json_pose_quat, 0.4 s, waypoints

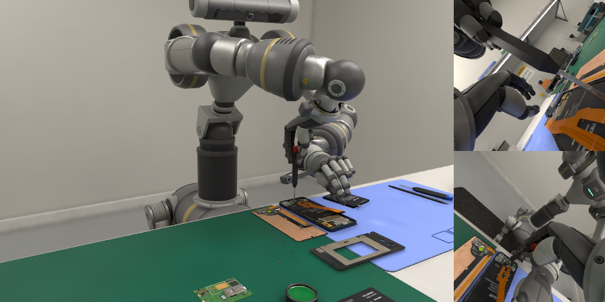R 673 -136 109, -8 3 -100, -100 -1 8, 2, tips 13 32 104, 20 47 106, 5 46 105, -8 36 47, -19 35 43. L 780 -107 55, 82 -10 -57, -48 43 -77, 19, tips 13 -24 104, 20 -55 105, 6 -55 105, -8 -34 56, -18 -32 50. Camera 1250 -619 298, -86 46 -23, 48 88 0
{"right": {"position": [0.673, -0.136, 0.109], "rotation": [0.016, 0.709, -0.704, -0.037], "gripper": 0.002, "thumb": [0.013, 0.032, 0.104], "index": [0.020, 0.047, 0.106], "middle": [0.005, 0.046, 0.105], "ring": [-0.008, 0.036, 0.047], "little": [-0.019, 0.035, 0.043]}, "left": {"position": [0.780, -0.107, 0.055], "rotation": [0.368, -0.454, 0.760, -0.284], "gripper": 0.019, "thumb": [0.013, -0.024, 0.104], "index": [0.020, -0.055, 0.105], "middle": [0.006, -0.055, 0.105], "ring": [-0.008, -0.034, 0.056], "little": [-0.018, -0.032, 0.050]}}

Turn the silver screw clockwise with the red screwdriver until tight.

{"right": {"position": [0.672, -0.136, 0.102], "gripper": 0.000, "thumb": [0.014, 0.042, 0.100], "index": [0.019, 0.039, 0.103], "middle": [0.005, 0.041, 0.102], "ring": [-0.008, 0.037, 0.047], "little": [-0.018, 0.035, 0.043]}, "left": {"thumb": [0.013, -0.023, 0.104], "index": [0.021, -0.055, 0.105], "ring": [-0.008, -0.034, 0.055]}}
